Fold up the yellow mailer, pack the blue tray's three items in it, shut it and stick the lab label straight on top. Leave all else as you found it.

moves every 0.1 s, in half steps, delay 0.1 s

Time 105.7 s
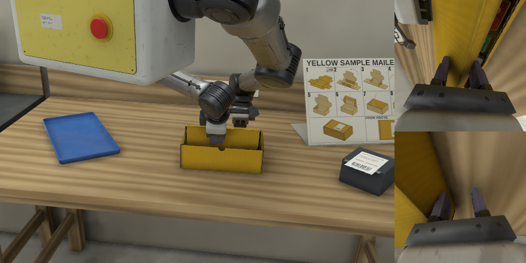C524 R538646565498598480509520597044e550565502 L517625528507579560491561421044e450571548

L498500492456500506500
L498498490454500506500
L498502488454500506500
R500498500 L498504488454500506500
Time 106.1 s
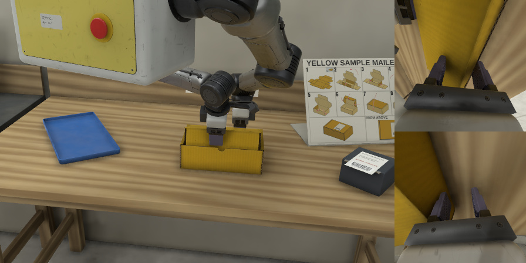C524 R538646565498598479509521597045e551565502 L517625527503594534490534406057e444572551

R502478510 L498510490454500506500
R504452524500502500500 L498516492454498504500
R506424528 L498522494464498504500
R504410522e534454510 L498526496478500502500e492508498
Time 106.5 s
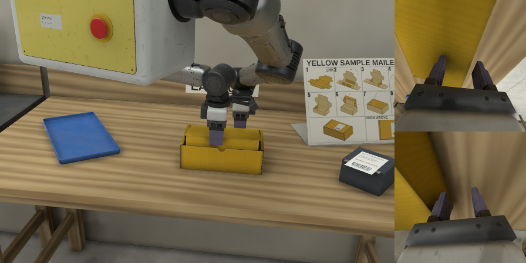C524 R538637568498598479510521597045e552561503 L516628525501600505490505401056e440574551

R504406516 L500528496490500502500
R502418512 L500524498
R500450506 L500516498
R500480502
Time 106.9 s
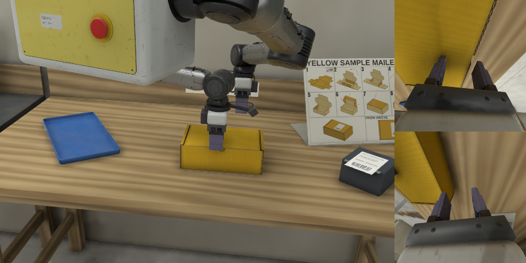C524 R539621571498598480510520597045e559553504 L516632525500600500490500401056e440575550

hold
hold
R516496476514504494487 L500478500
R530490450528510486500 L498456502498500500460
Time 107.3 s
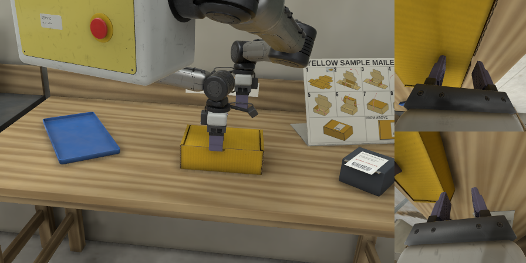C524 R539620570499598483511517598045e562553502 L516631525500600501490500401056e440575551

R548486424538514482500 L496448522500500500460
R552482416544514480500 L490456548500500500460
R554480410548514478500 L480470578
R554476404552516476500 L476482596500500500460
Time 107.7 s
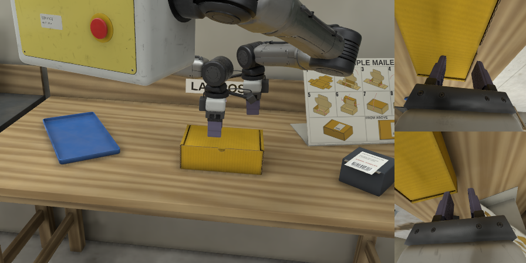C524 R550617554514598512521485597032e584552480 L514622533500600500490500401046e436570556

R556478400552516476500 L474490596500500500460
R560482400552516476500 L476492586500500500463
R564488402552516476500 L486496558
R566496400552516476500 L494500528
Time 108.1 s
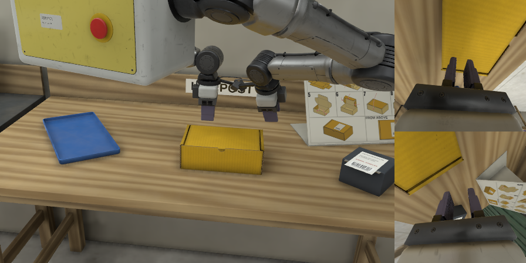C524 R562613534533584544526447581032e597552452 L510620551500600500490500401010e429566562

R568504400550516476500e518498372
R570514402550516476500e508496382
R572520408548514476500
R572528408546514476500
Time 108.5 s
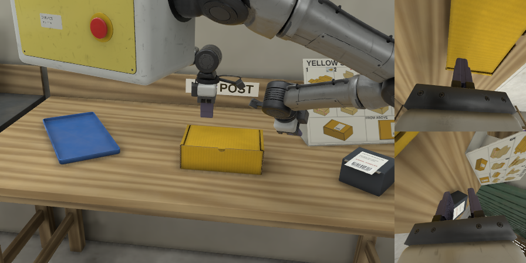C524 R576615514550558565523419554032e599551427 L510620551500600500489500401000e429566562

R572532410546514478500
R572536410544514478500
R572536410544514478500e488512458
R570536412544514478500e486518474
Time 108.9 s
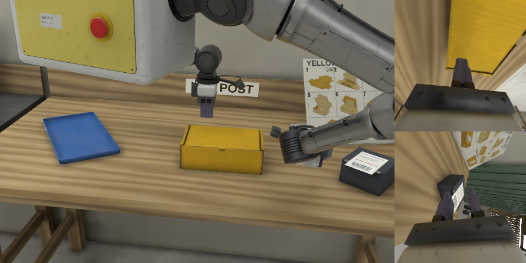C524 R591622495564527572513404525032e597553414 L509620551500600500490500401000e429566562

R566538436538510484500
R558544472524508490500
R540536500512504494500
R518518506
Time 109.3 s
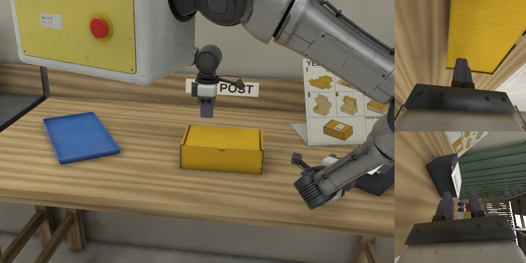C524 R603630487569507572505400505032e593559414 L509620551500600500490500401000e429566562

R504504502
hold
hold
R508504508500502500500
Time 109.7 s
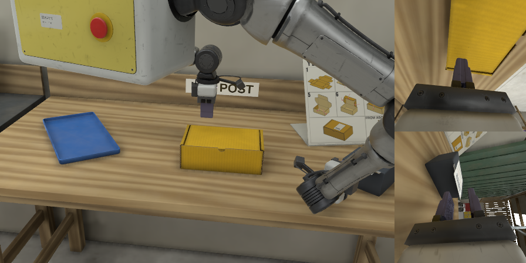C524 R603630487569507572505400505032e593559414 L510620551500600500490500401000e429566562

R522510520
R530512526
R528508526500500500483
R524504524
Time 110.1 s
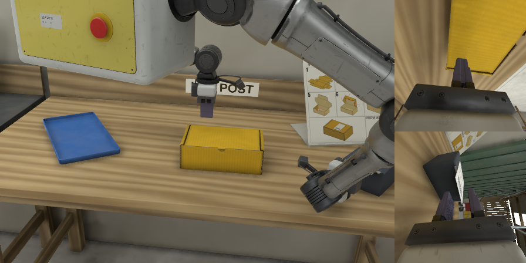C524 R608632492569507572505400505032e593561417 L510620551500600500490500401000e429566562

R524502526
R520502520
hold
hold
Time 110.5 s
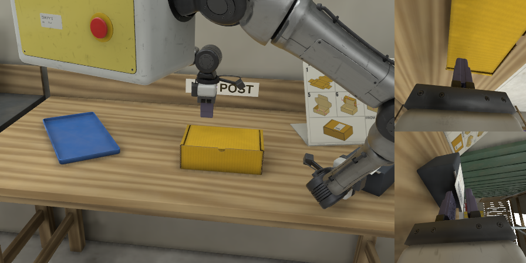C524 R612633496570507572505400505015e593561419 L510620551500600500490500401000e429566562

R498500498500500500484
hold
hold
hold
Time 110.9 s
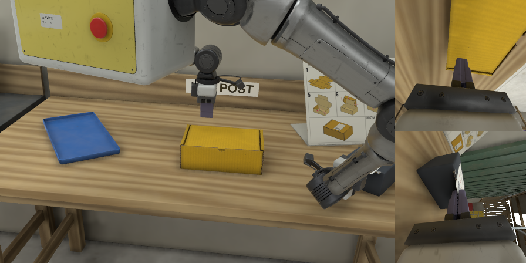C524 R612632495570506572504400505000e593561419 L510620551500600500490500401000e429566562

hold
hold
R498488498
R494470496
R490448490
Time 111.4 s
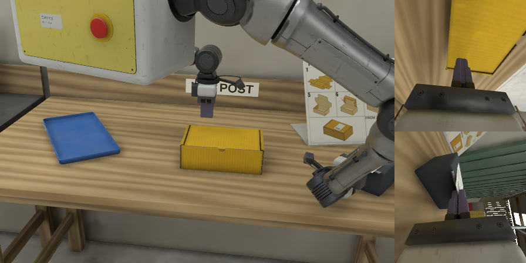C524 R611629495570507571505400505000e594559418 L510620551500600500490500401000e429566562

R484438488
R476432494500496500500e520452476
R460436506500492500500
R428454526500482500500
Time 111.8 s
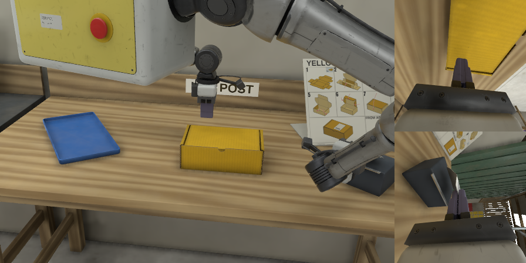C524 R606617494568507573505400505000e597551413 L510620551500600500489500401000e429566562

R398474544500474500500
R380490556502470500500
R378494558502468500500e490532534
R378496558500468500500e490534540
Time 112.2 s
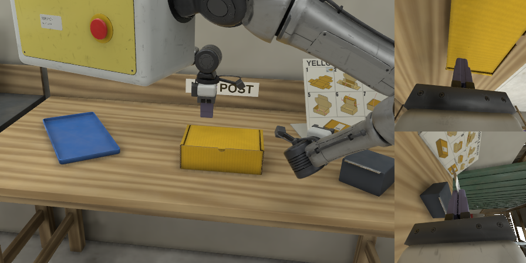C524 R584613504552507585504400506000e596555416 L509620551500600500490500401000e429566562

R380496556500468500500e488534542
R378498556500468500500e486540544
R378496556500466500500e484538548
R380496558500468500500e480540552
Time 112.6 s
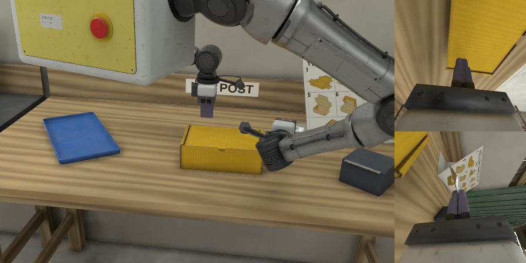C524 R559612515532507594502400507000e593563426 L509620551500600500490500401000e429566562

R382496556500468500500e476538556
R388506550500474500500e472542558
R400516542500480500500e466544556
R416526534e460546548
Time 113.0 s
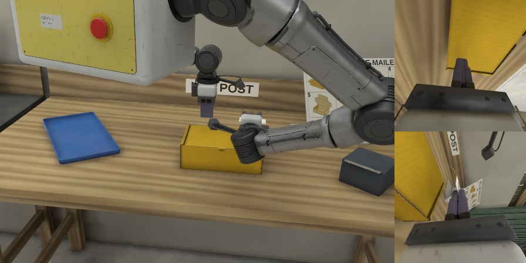C524 R536613526514507599501400507000e587571437 L509620551500600500490500401000e429566562

R434532526500494500500e460542540 L500498500
R462524514
R486510504
hold
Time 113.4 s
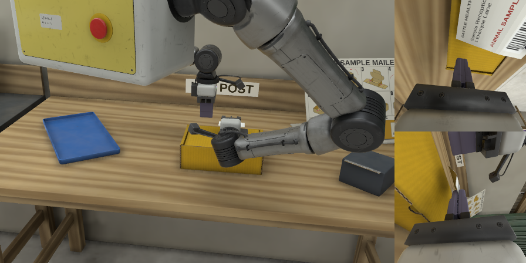C524 R527618529512507599501400507000e582577442 L509620551500600500490500401000e429566562

hold
R498516500 L534504496
R498532498 L568510490500502500500
R500536494 L596514484
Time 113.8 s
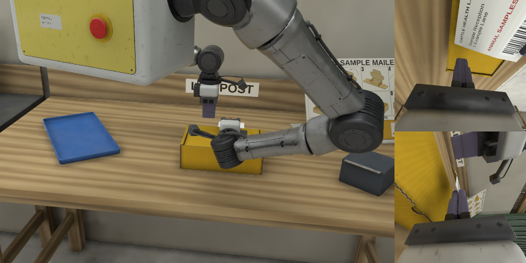C524 R526621529512507599501400507000e580578443 L516621550500600500489500401000e435566560

R500532494500502500500 L592522484500502500500e592494462
R496528494 L562534490
R498524496 L526544496
R498516498 L504546500
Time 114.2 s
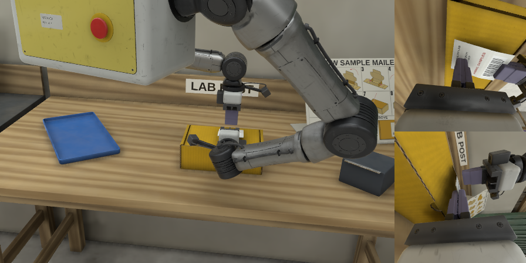C524 R526626528513507599501400507000e578581442 L529627548499600500488500401000e449566553

L500536498
L500520500
R502498500500500500511
hold
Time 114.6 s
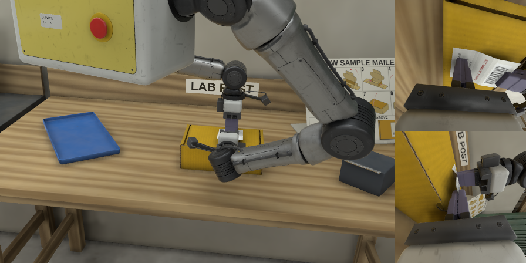C524 R526627528512507599501400507000e578581442 L529631548500600500488500401000e450568551

L500508500
hold
hold
hold
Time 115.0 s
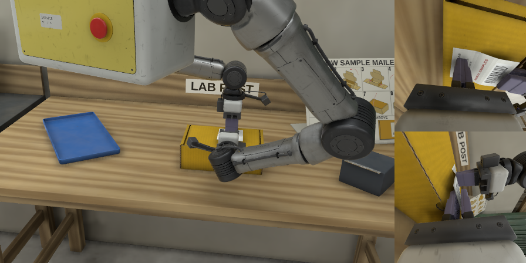C524 R526627528512507599501400507011e578581442 L529631548500600500488500401000e450568551

R500500496
R500500480
R496500462500500500540
R496498448500500500540e510494474
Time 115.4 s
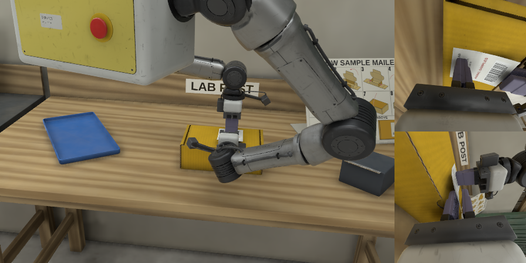C524 R526627525513506599501400506018e578581440 L529631548500600500488500401000e450568551

R498498442498500500540 L500506500
R512490426496500500534 L500494498
R528474414 L498484490
R544452416 L496484470
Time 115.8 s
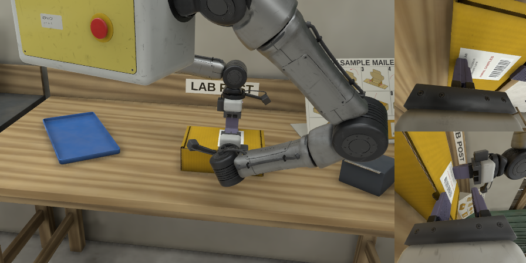C524 R528622513512506599501400506056e583577432 L529630548500600500488500401000e449568552

R548438426 L494492454
R544440436e542434444 L494512460
R534452448 L496526482
R520472472 L500522498
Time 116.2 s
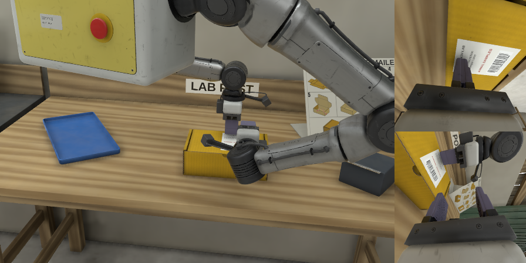C524 R537611500512507599501400507060e591564420 L528631541500600500488500401000e449570550

L500508504
L498496502
R500500500 L498486498
L496484474
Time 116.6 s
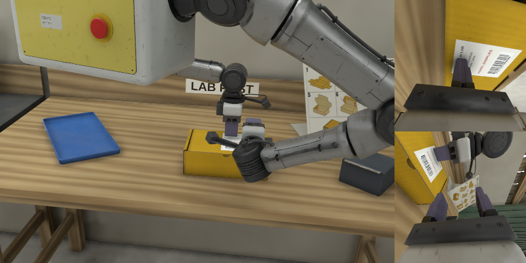C524 R538610499512507599501400507060e592563419 L528630541500600500488500401000e449570551

L494492452
L494512458
L498526480e504508492
L500522498
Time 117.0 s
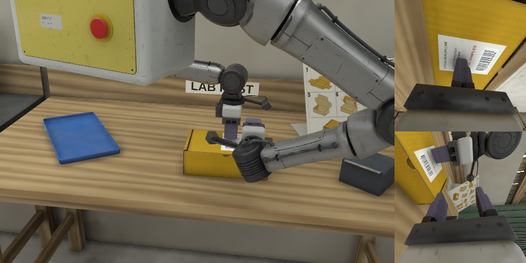C524 R538610498512507599501400507060e592563419 L527632534500600500488500401000e448571549

hold
L500496502
L500486498
L496484474
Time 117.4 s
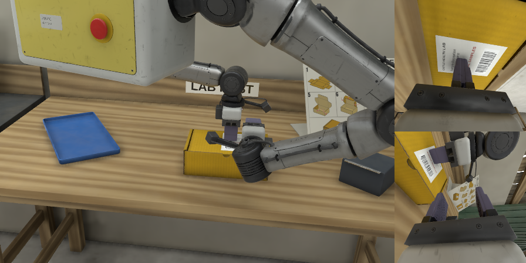C524 R538610498512507599501400507060e592563419 L528630534500600500488500401000e449571550

L494492454
L494512458
L498526482
L500522500
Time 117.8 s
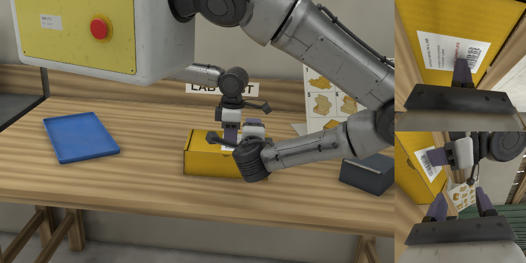C524 R538610498512507599501400507060e592563419 L527632527500600500488500401000e449573548

hold
hold
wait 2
L496480502500500500540
L484450502500500500540
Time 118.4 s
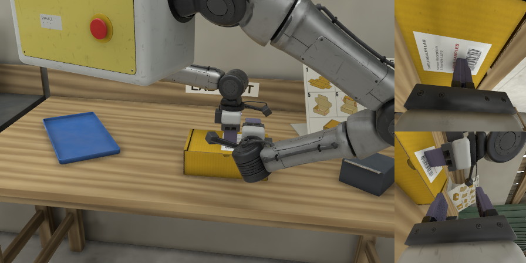C524 R538610498512507599501400507060e592563419 L526631527500600500488500401000e448573548

L454428500500500500540
L420428498500500500540
L398428496500500502540e418482550
L392430496500500502540e418480546
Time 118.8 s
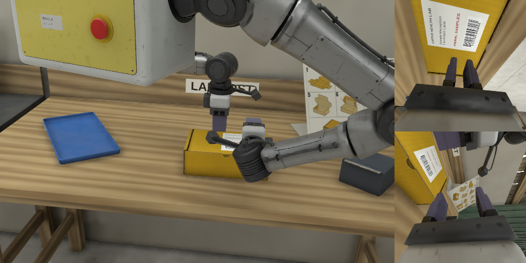C524 R538610499512507599501400507060e592563419 L513616526500600500488500401026e437570556

L404436496500500502534e424480538
L418448496
L452468498
L482488500
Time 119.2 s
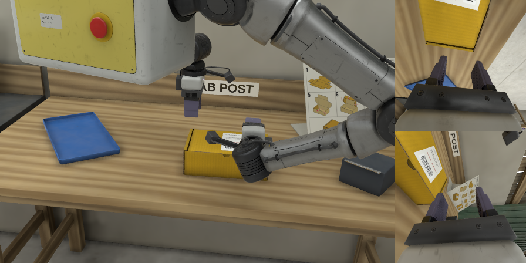C524 R538610499512507599501400507060e592562419 L496606526500600501488500401060e424567562

hold
hold
L524512494498500500460
L548526490500500500460
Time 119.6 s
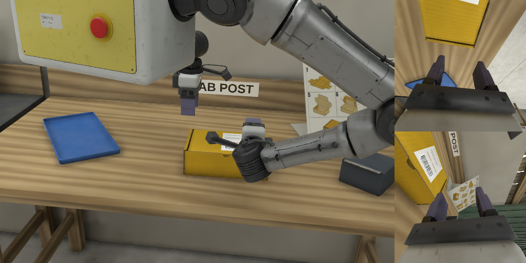C524 R538610499512507599501400507060e592563419 L498606526499600500488500401060e425567562

L568534486500500500460
L574536486500500500460
L574536486500500498460
L574536486500500498463
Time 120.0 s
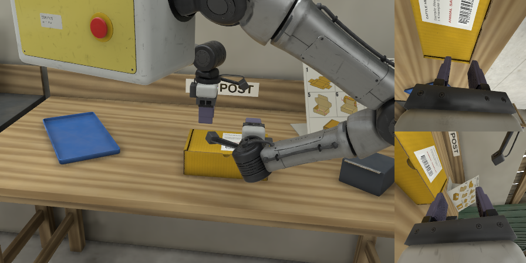C524 R538610499512507599501400507060e592563419 L512613523499600500488500401028e438569556

L574538484
L572538486
L560540488
L546542492
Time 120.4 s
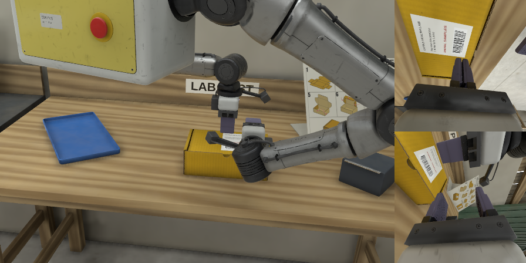C524 R538610498513507599501400507060e592563419 L526621520499600499488499401000e450571548

L526546496502498500500
L510546498
L500542500
L498534500
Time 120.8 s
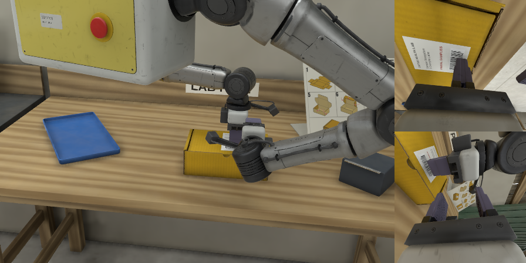C524 R538610498512507599501400507060e592563419 L530630519499600500489500401000e453574543

L500520500
hold
hold
L496478500498500500540
L486448498498500500540e488482528
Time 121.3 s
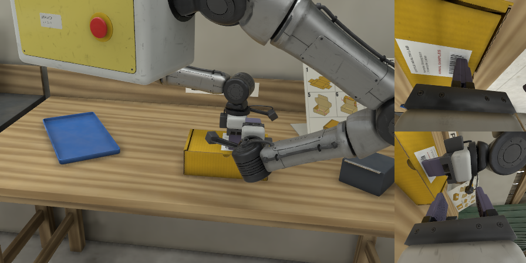C524 R538610499512507599501400507060e592563419 L530632519500600500489500401000e452574543

L454428498500500500540
L418426498500500500540
L396428496500500500540
L394430494500500502540
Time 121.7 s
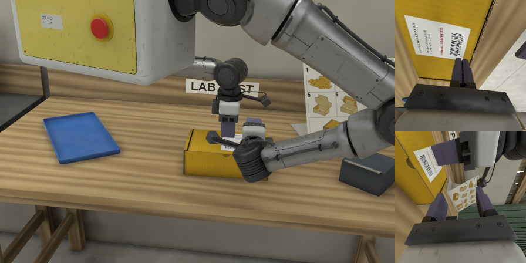C524 R538610499512507599501400507060e592563419 L518618519500600500489500401010e441571553

L404436494500500502540
L420446496500500502536
L450468498
hold
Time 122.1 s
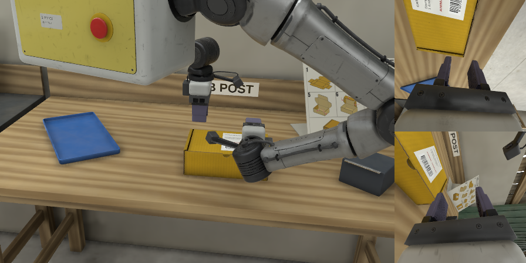C524 R538610499512507599501400507060e592563419 L500606518500600500489501401046e430569559

L498500500
hold
L498500500
hold
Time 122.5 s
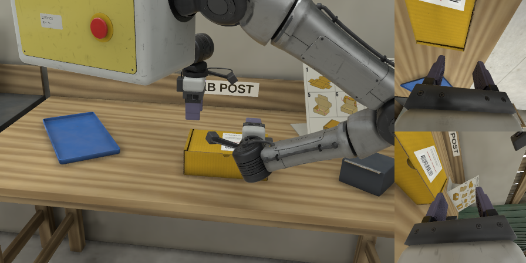C524 R538610498512507599501400507060e592563419 L499605518499600500489500401059e430569559

hold
hold
hold
hold
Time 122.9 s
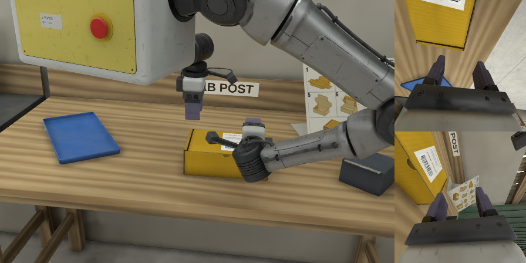C524 R538610498512507599501400507060e592563419 L499605518499600500489500401059e430569559

hold
hold
hold
hold
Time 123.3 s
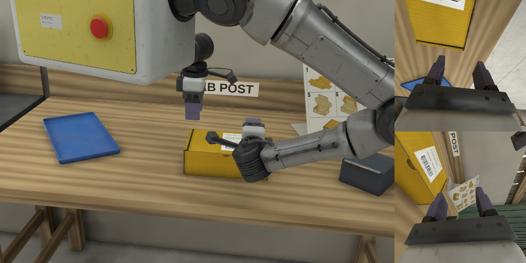C524 R538610498512507599501400507060e592563419 L499605518499600500489500401059e430569559

hold
hold
hold
hold
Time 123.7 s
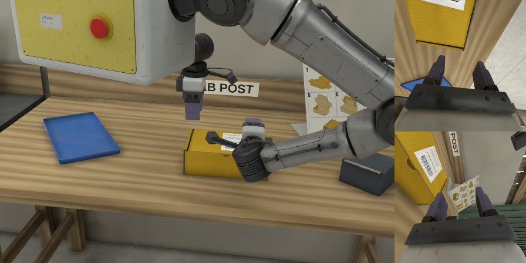C524 R538610498512507599501400507060e592563419 L499605518499600500489500401059e430569559

done
